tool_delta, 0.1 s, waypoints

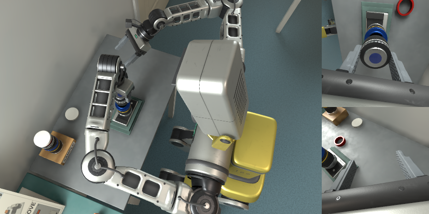R -166 869 588, -71 61 -35, -44 0 90, 81. L -156 838 394, 0 100 1, -86 0 51, 55. Base. Camera 1737, -1 92 38, 100 1 0

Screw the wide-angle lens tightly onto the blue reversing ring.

R500500500500500500500 L507500512500500500490 B499500500
